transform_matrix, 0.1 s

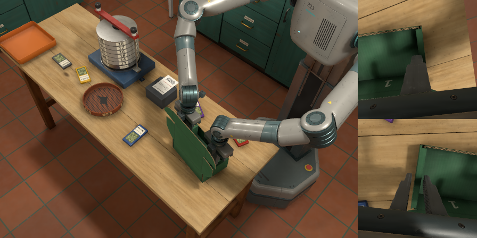R 651 -128 76, 1 0 -100, 0 100 0, 25. L 649 74 85, 0 0 -100, -1 100 0, 0. Base. Camera 1241 589 1420, -36 -47 -80, -81 58 2
right matrix: -1.000 -0.004 0.008 0.651 -0.004 1.000 -0.001 -0.128 -0.008 -0.001 -1.000 0.076; gripper: 0.025
left matrix: -1.000 -0.009 0.001 0.649 -0.009 1.000 -0.001 0.074 -0.001 -0.001 -1.000 0.085; gripper: 0.000
base: 0.000 0.000 0.000

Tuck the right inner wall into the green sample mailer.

right matrix: -1.000 -0.004 0.004 0.652 -0.004 1.000 0.000 -0.126 -0.004 0.000 -1.000 0.103
left matrix: -1.000 -0.009 -0.002 0.648 -0.009 1.000 -0.001 0.076 0.002 -0.001 -1.000 0.078
